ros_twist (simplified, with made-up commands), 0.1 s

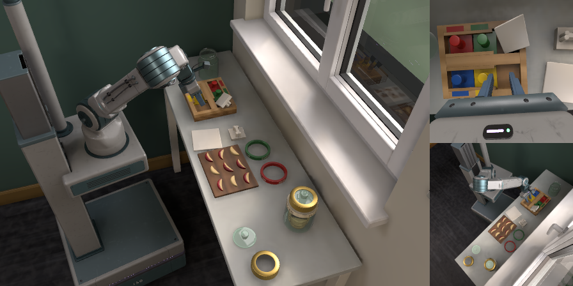R 463 24 60, 37 -6 -93, -15 -99 0, 34. Base. Camera -58 -1118 1079, 32 63 -71, 89 -46 -1

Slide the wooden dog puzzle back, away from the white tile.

twist: {linear: {x: 0.002, y: 0.022, z: -0.001}, angular: {x: 0.00, y: 0.00, z: 0.00}}
gripper: {position: 0.034}
cmd_vel: {linear: {x: 0.000, y: 0.000}, angular: {z: 0.00}}
